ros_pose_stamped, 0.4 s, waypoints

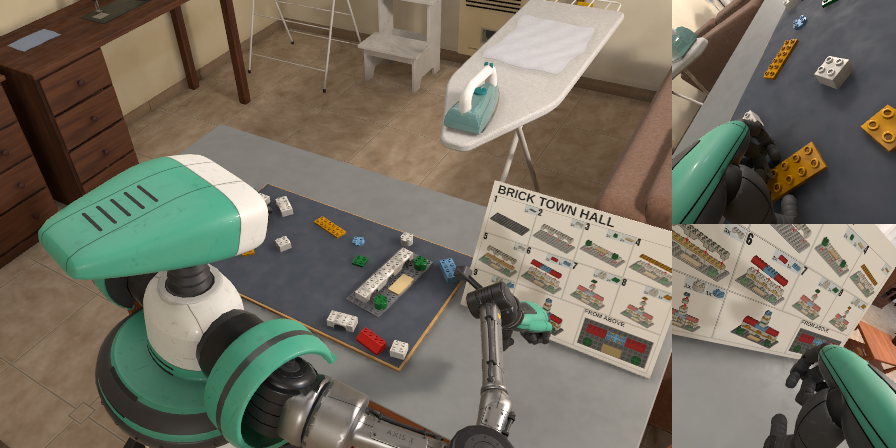R 558 -289 102, 0 0 -100, 98 -21 0, 19, tips 17 23 106, 17 70 108, 6 43 74, -10 40 66, -21 39 60. L 447 516 8, 0 1 -100, -85 53 0, 26, tips 16 -19 107, 16 -75 107, 6 -43 74, -10 -40 66, -22 -38 59. Base. Camera -217 -744 1148, 46 61 -64, 75 -65 -8
right_pose: {position: {x: 0.5581, y: -0.2893, z: 0.1017}, orientation: {x: 0.779, y: 0.627, z: 0.002, w: 0.001}}
right_gripper: {position: 0.0186}
right_thumb: {thumb_x: 0.0171, thumb_y: 0.0233, thumb_z: 0.1063}
right_index: {index_x: 0.0168, index_y: 0.0702, index_z: 0.1081}
right_middle: {middle_x: 0.0063, middle_y: 0.0435, middle_z: 0.0741}
right_ring: {ring_x: -0.0095, ring_y: 0.0404, ring_z: 0.0665}
right_little: {little_x: -0.0214, little_y: 0.0392, little_z: 0.0600}
left_pose: {position: {x: 0.4468, y: 0.5158, z: 0.0076}, orientation: {x: -0.485, y: 0.874, z: 0.003, w: 0.001}}
left_gripper: {position: 0.0256}
left_thumb: {thumb_x: 0.0162, thumb_y: -0.0187, thumb_z: 0.1066}
left_index: {index_x: 0.0164, index_y: -0.0752, index_z: 0.1071}
left_middle: {middle_x: 0.0061, middle_y: -0.0434, middle_z: 0.0744}
left_ring: {ring_x: -0.0099, ring_y: -0.0400, ring_z: 0.0657}
left_little: {little_x: -0.0216, little_y: -0.0385, little_z: 0.0595}
base: {forward: 0.0000, left: 0.0000, turn_left: 0.000}

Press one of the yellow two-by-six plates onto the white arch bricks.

right_pose: {position: {x: 0.5580, y: -0.2895, z: 0.1018}, orientation: {x: 0.779, y: 0.627, z: 0.002, w: 0.001}}
right_gripper: {position: 0.0188}
right_thumb: {thumb_x: 0.0176, thumb_y: 0.0228, thumb_z: 0.1067}
right_index: {index_x: 0.0169, index_y: 0.0709, index_z: 0.1081}
right_middle: {middle_x: 0.0062, middle_y: 0.0434, middle_z: 0.0748}
right_ring: {ring_x: -0.0095, ring_y: 0.0404, ring_z: 0.0666}
right_little: {little_x: -0.0213, little_y: 0.0392, little_z: 0.0600}
left_pose: {position: {x: 0.4465, y: 0.5161, z: 0.0055}, orientation: {x: -0.486, y: 0.874, z: 0.003, w: 0.002}}
left_gripper: {position: 0.0200}
left_thumb: {thumb_x: 0.0172, thumb_y: -0.0237, thumb_z: 0.1066}
left_index: {index_x: 0.0174, index_y: -0.0716, index_z: 0.1080}
left_middle: {middle_x: 0.0061, middle_y: -0.0434, middle_z: 0.0745}
left_ring: {ring_x: -0.0094, ring_y: -0.0401, ring_z: 0.0659}
left_little: {little_x: -0.0214, little_y: -0.0384, little_z: 0.0595}
